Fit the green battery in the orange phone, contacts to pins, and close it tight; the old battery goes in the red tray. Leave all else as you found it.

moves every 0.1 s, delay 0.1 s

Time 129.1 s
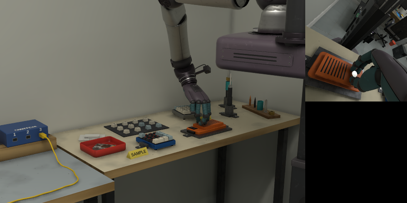C514 R540612632500600500541500409011t515535624i524561625m506563625r490540566l479539560e514498596

R501500499500543501500t501509496i499493498m500493497r500500497l500500497
R501499500500550501500t501507498i499495499m500495498l501500497
R501499500500560501500t501508497r500500497
R501499499500569501500t501510497i499494498m500495498r500500497l501501497
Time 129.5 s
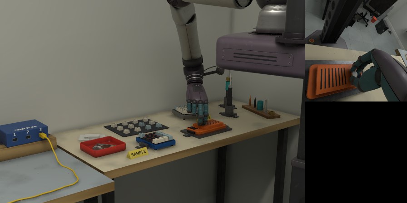C514 R540612632500600501501501400008t515536623i524559625m506560625r491540564l479539558e519497601

R501499499500575501500
R501499499500578501500r499500497l500500498
R501499499500578501500t501511496r499500497l500500498
R500499499500579501500i498495498l500500498
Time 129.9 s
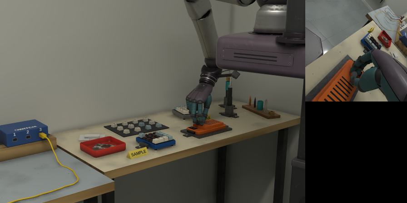C514 R541612632500600500430500428008t515536623i524558625m507560625r490540560l479540555e529491608

R500499499500579501500t502512496i498494498m499495498r500501498l500501498
R500499499500579500500t502514495m499494498r500501498l500501498
R500499500500578500500t502516494i498492497
R500499499500576500500t501518494m500495498r500501499l500501499
